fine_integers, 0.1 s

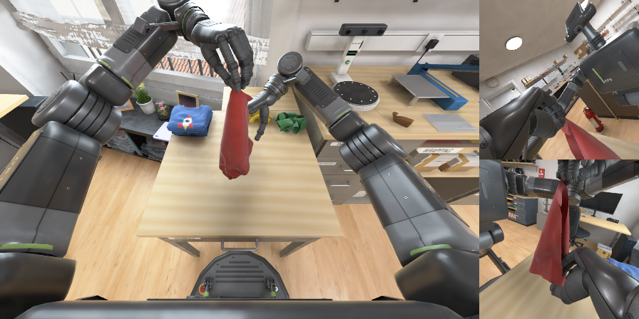R 472 -38 968, -52 6 -85, -18 97 18, 22, tips 15 30 124, 21 66 126, 4 67 126, -13 63 121, -28 65 109. L 438 9 1152, -45 -43 -79, 57 55 -62, 0, tips 15 -44 123, 21 -57 125, 4 -54 124, -12 -51 122, -28 -53 109. Base. Head 0 49. Camera 109 0 1333, 60 0 -80, 0 -100 0
47199,-3766,96823,2960,-25887,-1701,2151,1520,2968,12427,2103,6554,12555,414,6682,12572,-1256,6277,12147,-2800,6513,10923,43821,876,115220,-10728,-25304,8698,0,1474,-4443,12262,2095,-5664,12529,377,-5403,12411,-1207,-5097,12156,-2802,-5253,10921,0,0,0,7,8496

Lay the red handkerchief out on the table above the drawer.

47327,-3667,96911,2962,-25893,-1701,1367,1520,3368,12427,2103,5954,12555,414,6082,12572,-1256,5777,12147,-2799,6013,10923,43815,865,115224,-10727,-25304,8696,0,1681,-5309,11944,2043,-4899,12257,396,-5269,12422,-1207,-5089,12157,-2788,-5293,10921,-3,0,0,16,8497
